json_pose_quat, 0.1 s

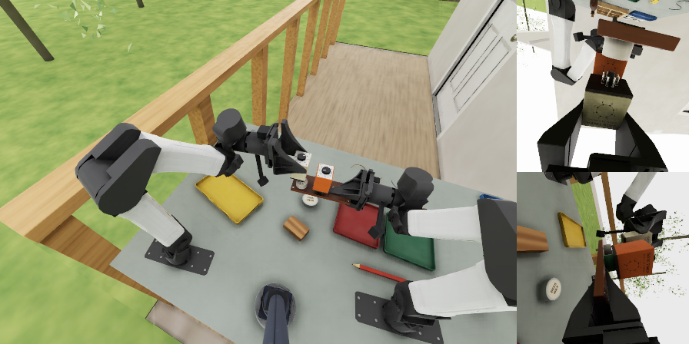R 283 -93 155, 16 99 -5, 2 5 100, 10. L 292 0 242, -9 -99 12, 100 -9 0, 49. Camera -86 20 641, 62 16 -77, 26 -97 0
{"right": {"position": [0.283, -0.093, 0.155], "rotation": [0.054, 0.063, 0.722, 0.686], "gripper": 0.010}, "left": {"position": [0.292, 0.000, 0.242], "rotation": [0.504, 0.488, 0.447, -0.556], "gripper": 0.049}}

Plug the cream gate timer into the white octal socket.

{"right": {"position": [0.284, -0.092, 0.155], "rotation": [0.055, 0.063, 0.723, 0.686], "gripper": 0.000}, "left": {"position": [0.290, -0.008, 0.239], "rotation": [0.508, 0.490, 0.444, -0.552], "gripper": 0.045}}
